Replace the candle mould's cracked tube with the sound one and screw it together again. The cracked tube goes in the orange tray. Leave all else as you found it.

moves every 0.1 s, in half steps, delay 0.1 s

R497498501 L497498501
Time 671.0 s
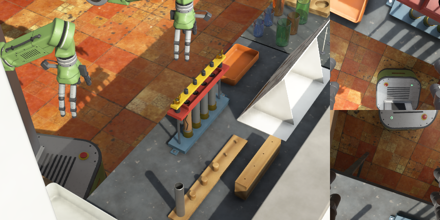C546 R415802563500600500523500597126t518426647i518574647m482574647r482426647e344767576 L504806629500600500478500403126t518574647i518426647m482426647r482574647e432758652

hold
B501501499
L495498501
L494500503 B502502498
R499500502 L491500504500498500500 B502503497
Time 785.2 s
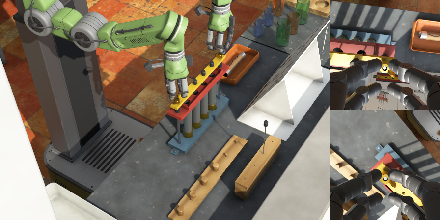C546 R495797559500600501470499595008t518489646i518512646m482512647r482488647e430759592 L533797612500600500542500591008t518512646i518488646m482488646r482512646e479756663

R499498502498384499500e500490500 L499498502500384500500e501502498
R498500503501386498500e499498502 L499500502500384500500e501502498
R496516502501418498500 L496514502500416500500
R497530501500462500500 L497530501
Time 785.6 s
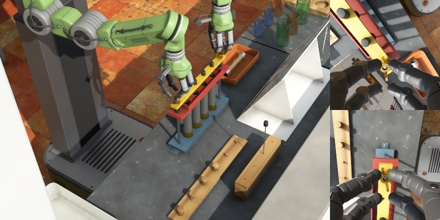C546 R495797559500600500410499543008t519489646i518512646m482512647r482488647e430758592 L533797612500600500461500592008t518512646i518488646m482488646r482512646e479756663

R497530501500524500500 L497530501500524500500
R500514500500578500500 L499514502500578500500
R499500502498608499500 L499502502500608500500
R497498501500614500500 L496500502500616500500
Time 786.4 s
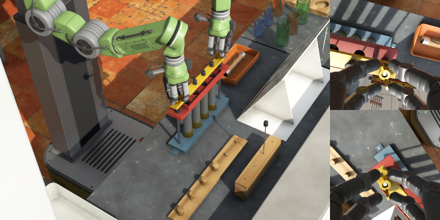C546 R495802559500600500479500598009t519487647i518512646m482514647r482488647e430766592 L533802612500600500550500587010t518512646i518486647m482488646r482513647e478755664

R497498501500616500500 L499500502500616500500i500504499r500498500
R499498502500616500500m500497499 L499500502500616500500e500494500
R500498500500616500500t500502499 L499500502500616500500i500504499
R500498500500616500500m500496498 L497498501500616500500i500504499e501502498
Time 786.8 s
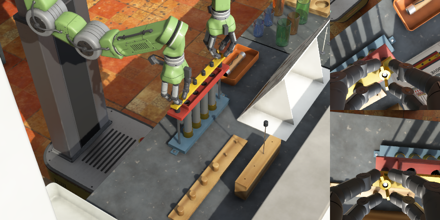C546 R495802559500600500558500581009t519487647i518512646m482513647r482488647e431767592 L533802612500600500598500522009t518512646i518487647m482488646r482513647e478752665

R497498501500616500500 L497498501500616500500r500497499
R497500501502616501500 L497498501498616499500e501504498
R497498501500616500500m500497499 L499498502498616499500i500503499e503506499
R497498501500614500500t500502500 L499500502500614500500
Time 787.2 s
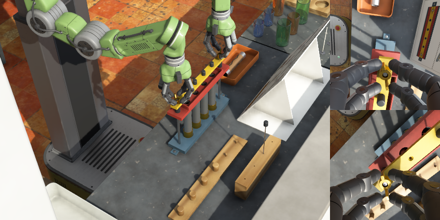C546 R495802559500600501599500512008t519488646i518512646m482512646r482488647e431767592 L533802612500600500582500442008t518512646i518488647m482488646r482513647e477751665

R498498503500584500500 L497498501500584500500
R499498502500540500500 L497498501500538500500r500497499
hold
L499498502500500500500i500502499
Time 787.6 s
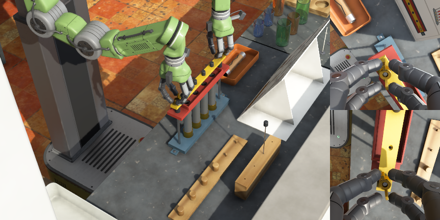C546 R495802559500600501589500455008t519488647i518512646m482512646r482488647e431767592 L533802612500600500537500407007t518512646i518489647m482488646r482513647e477751665

Rm500498500
Rt499502499
R497484501 L497484501r500497498
R497466501500496500500 L497466501i500501499
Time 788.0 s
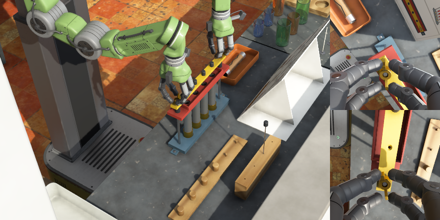C546 R495802559500600501589500455008t518488647i518512646m482511647r482488647e431767592 L533802612500600500537500407007t518512646i518489647m482488646r482512647e477751665

R497466501500466500500 L497466501500468500500
R496484502500422500500t501500500m500501500 L497482501500422500500i500499500r500500501
R499496502500394500500t501498500 L499496502500392500500r500502501
R500500500500386500500 L499500502500386500500r500502501
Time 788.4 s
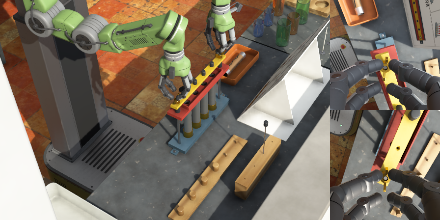C546 R495797559500600500599500490006t518490646i518512646m482510646r482488647e430761592 L532797612500600500567500425006t518512646i518489646m482488646r482510646e478749664

R499500502500384500500m500501500 L499500502500384500500
R498500503500384500500 L497500501500384500500
R499498502500384500500 L497500501500384500500
R497498501500384500500e501490498 L497498501500384500500e506510494
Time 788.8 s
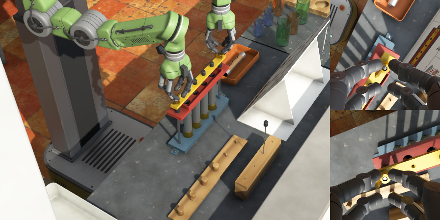C546 R495797559499600500575500567008t519488646i518512646m482512646r482488647e429757592 L533797612500600500600500499007t518512646i518489646m482488646r482512646e479755664

R497498501501384498500e501500498 L499498502500384500500e504500498
R497498501501384498500e501502498 L499500502500386500500e504498498
R497498501500384500500e501502498 L499500502500384500500e504498498
R499498502500384500500e502502501 L497498501500384500500e504498498
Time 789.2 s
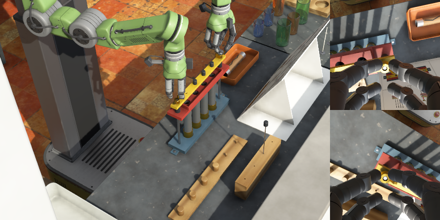C546 R495797559500600500501500600008t519488646i518512646m482512646r482488647e429756593 L533797612500600500568500573007t518512646i518489646m482488646r482512646e479756663

R499500502500384500500 L497498501500384500500e504500498
R499500502500386500500e500490500 L499498502500384500500e504500498
R496498502500384500500e502498501 L498498503500384500500e503500499
R497500501501386498500e503506499 L498500503500386500500e503504499
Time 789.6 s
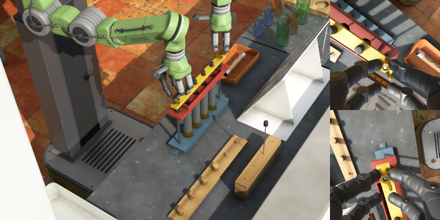C546 R495797559499600500427499568008t519488646i518512646m482512646r482488647e429755593 L533797612500600500491500600007t518512646i518489646m482488646r482512646e479756663

R497512501501416498500 L499512502500418500500
R499530502 L499530502500462500500
R499530502500524500500 L497530501500524500500
R499514502498578499500 L497516501498578499500
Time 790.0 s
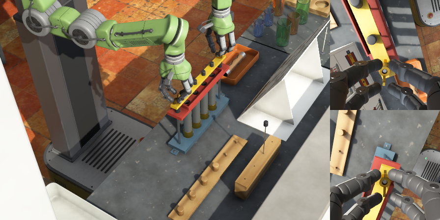C546 R495801559499600501404499528008t519488646i518512646m482512646r482488647e428757593 L533801612499600501448499585007t518512646i518489646m482488646r482512646e479759663

R497500501498608499500 L497502501498608499500
R496498502500616500500 L498498503500614500500
R499498502500616500500t500499500m500499500 L499498502500616500500i500501500e499470502
R500500500499616502500t500504499i500494498m500493498r500506498 L499500502500616500500
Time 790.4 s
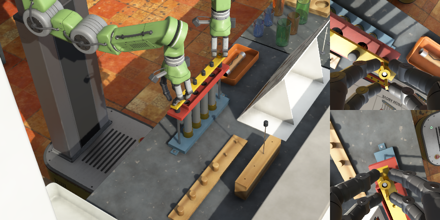C546 R495802559500600500450500586010t519486646i518512646m482513647r482488647e429762593 L532802612500600500520500598009t518512646i518486647m482488646r482513647e478757664

R499498502499616502500t500509497i500488495m500487495r500512495 L497500501500616500500
R497500501500616500500t500512495i500483492m500481491r500517492 L497500501500616500500r500498499
R500498500500616500500t500508496i500490495m500487494r500510495 L499498502500616500500i500503499e501496498
R498498499500616500500t500504498i500496498m500493497r500505498 L499498502500616500500
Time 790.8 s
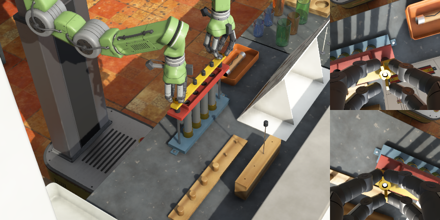C546 R495802559500600500530500595000t519490645i518506644m482509646r482494644e430766592 L532802612500600500586500550009t518512646i518487647m482488646r482513647e478752665

R497496501500614500500t500501500i500499500m500496499r500502500 L499498502500616500500r500497499e503500499
R497496501500616500500t499500500i500501500m500497499r500499500 L497498501500616500500i500503499e501502498
R499498502500616500500i500501500m500498499r500499500 L497498501500616500500e501508498
R497498501498616499500t500499500i500502501m500499499r500498500 L497498501498616499500
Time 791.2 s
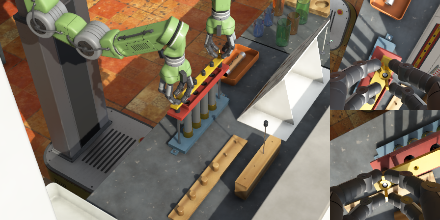C546 R495802559500600500591500542002t518489646i518507645m482511646r482493645e431767592 L533802612500600500596501470009t518512646i518487647m482488646r482513647e478752665

R497498501498616499500 L497498501498616499500i500503499r500496499
R497498501500614500500t500501499i500500501m500498499r500501500 L499498502500616500500
R497498501500582500500t500504498i500496498m500493497r500505498 L497498501500584500500
R497498501500538500500t500506497i500493496m500490496r500507497 L497498501500538500500i500503499
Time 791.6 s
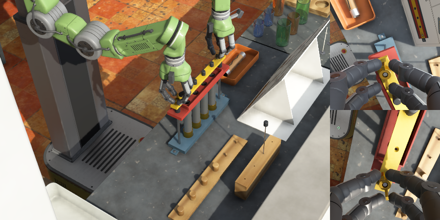C546 R495802559500600500593500464004t518488646i518508646m482512646r482492645e431768592 L533802612500600500544500410008t518512646i518488646m482488646r482512647e477750665

R499498502500510500500t500506498i500493497m500490496r500507497 Li500503500
R499498502t500506498i500493497m500490496r500507497
Rt500507498i500492497m500490496r500509497 Lr500497500
Rt500505498i500494497m500491496r500507497
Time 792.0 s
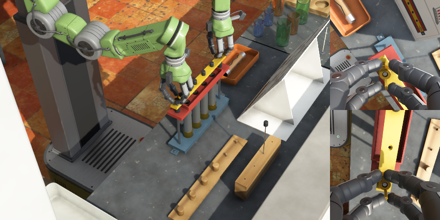C546 R495802559500600500590500456000t518490645i518506644m482510645r482494644e431767592 L532802612500600500536500407007t518512646i518489647m482488646r482512647e477750665

Rt500504499i500496499m500493498r500505498
Rt500501500i500499500m500496499r500502499
Ri500501500m500498499r500501500 Li500501499r500498499
R497494501t501500500i500501500m500499500r500499500 L499496502
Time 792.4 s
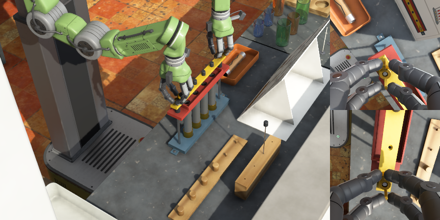C546 R495802559500600500590500456001t518489646i518507645m482510646r482493645e431767592 L532802612500600500537500407007t518512646i518489647m482488646r482511647e477750665

R497478501t500499500i500502500m499500500 L499478502r500499499
R499464502500490500500m500501500r500499500 L499464502500490500500e507492495
R498472503500450500500t500501500i500501501m500498499r500499501e497450501 L498472503500450500500e508518493
R496490502500410500500t500499501i500504502m500501501r500496502 L498490503500408500500i500499500r500501500e508526493
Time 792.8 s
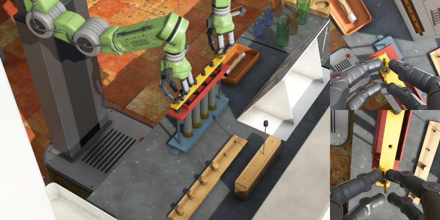C546 R495797559500600500592500461004t518488646i518509645m482511646r482492645e431764592 L533797612500600500542500409006t518512646i518490646m482488646r482510646e478748665

R499498502500390500500e495480501 L498500503500388500500r500502500e506522494
R500500500500410500500 L499500502500410500500
R500500500500454500500i500501500m500501500 L498500499500456500500
Rr500499500 Li500499500
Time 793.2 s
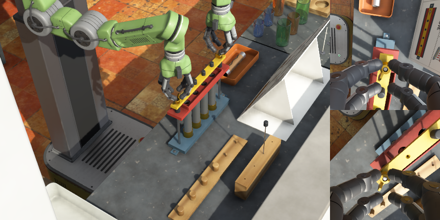C546 R495797559499600500596501527008t518488647i518512647m482512647r482489647e430758592 L533797612500600500589500455007t518512646i518489646m482488646r482512646e478753664

hold
hold
R498498503500490500500 L499498502500490500500
R498498503501474498500e497486501 L500498500500474500500e504504498
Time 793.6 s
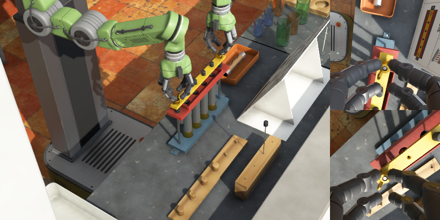C546 R495797559500600500596500528008t518488647i518512647m482512647r482488647e429758592 L533797612500600500590500456008t518512646i518488646m482488646r482512646e478753664

R499498502501440498500 L500500500500438500500
R497498501498408499500 L497498501501406498500
R497500501498388499500 L497500501500388500500
R499498502500384500500 L499498502498384499500
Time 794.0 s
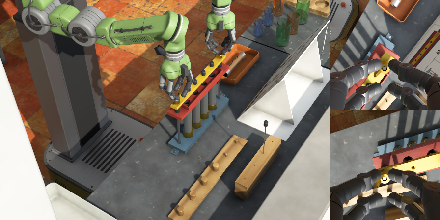C546 R495797559500600500571500571008t518488647i518512647m482512647r482488647e428755593 L533797612500600500600500505008t518512646i518488646m482488646r482512646e479756663

R497498501500384500500 L499498502500384500500
R497498501500384500500e500490500 L499498502500384500500
R497498501500386500500 L499498502500384500500
R499498502500386500500 L499500502500386500500
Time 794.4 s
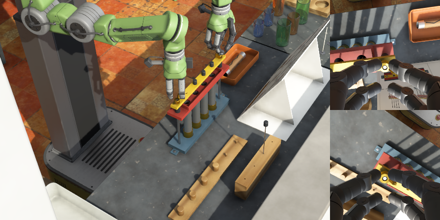C546 R495797559500600500495500600008t518488647i518512647m482512647r482488647e428751593 L533797612500600500563500578008t518512646i518488646m482488646r482512646e480760662

R499496502500384500500 L497496501500386500500
R497500501498384499500e505512499 L497498501500384500500e497472505
R499498502498384499500e504520498 L498498503500384500500
R496502502500392500500 L499502502498392499500
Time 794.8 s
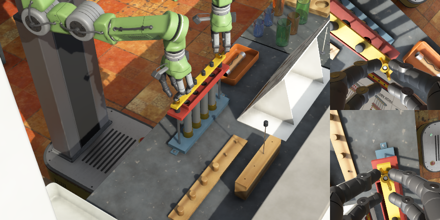C546 R495797559500600500423500564008t518488647i518512647m482512647r482488647e427750593 L533797612500600501485500599008t518512646i518488646m482488646r482512646e480760662

R496518502500430500500 L497520501498430499500
R499532502500480500500 L500532500498480499500
R499528502500542500500 L499526502500542500500
R500510500500588500500 L499510502500590500500
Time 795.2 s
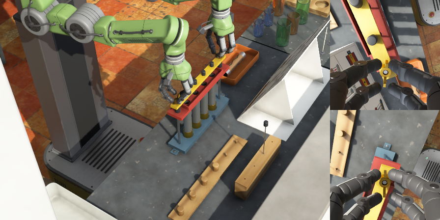C546 R495802559500600500405500532008t518488647i518512647m482512647r482488647e427752594 L533802612500600500450500587008t518512646i518488646m482488646r482512646e480764662

R497498501500612500500 L497500501500612500500
R497498501500616500500 L497498501500616500500r500499500
R497500501500616500500t500501499m500498499e504516498 L497498501500616500500i500501500r500498500
R499500502500616500500t500502499 L497500501500616500500i500502500
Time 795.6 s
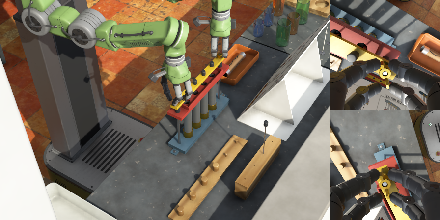C546 R495802559500600500455500589010t518486647i518512647m482514647r482488647e428757593 L533802612500600500527500596009t518512646i518486647m482488646r482514647e479762663

R499500502500616500500t500503499m500497499 L496500502500616500500r500497500
R497500501500616500500 L498500503500616500500r500497499
R497498501500616500500 L499498502501616498500i500503499r500497499
R499498502500616500500 L499498502501614498500i500504499r500497499
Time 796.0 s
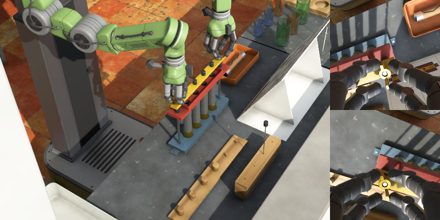C546 R495802559500600500536500593009t518487647i518512647m482513647r482488647e429761593 L533802612500600500589500545010t518512646i518486647m482488646r482513647e478758664

R499498502500616500500t500502499m500497499 L497498501500614500500r500497499
R498498503500616500500 L499498502500616500500i500504499
R499498502500616500500t500503499 L499498502500616500500i500504499
R499498502500614500500 L499498502500616500500
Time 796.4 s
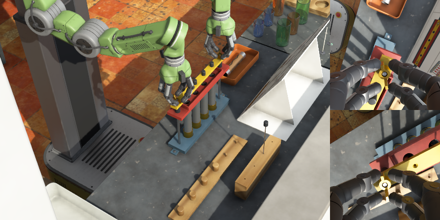C546 R495802559500600500593500536008t518488647i518512647m482512647r482488647e430765592 L533802612500600500593500464009t518512646i518487647m482488646r482512647e478754664

R499498502500616500500 L499498502500616500500i500504498e500496500
R499498502500608500500 L499498502498608499500i500504498
R499498502500570500500 L499498502498570499500
hold
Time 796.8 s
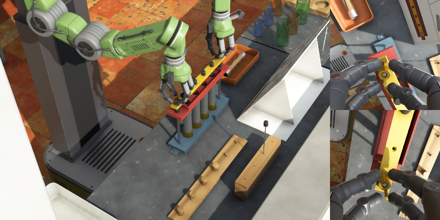C546 R495802559500600500591500460008t518488647i518512647m482511646r482488647e431768592 L533802612500600500541500409008t518512646i518488647m482488646r482511646e477752665

Li500504499r500501500
L499500502500500500500
hold
Li500503499
R497496501t500502499m500499500 L499496502
R497480501 L497478501
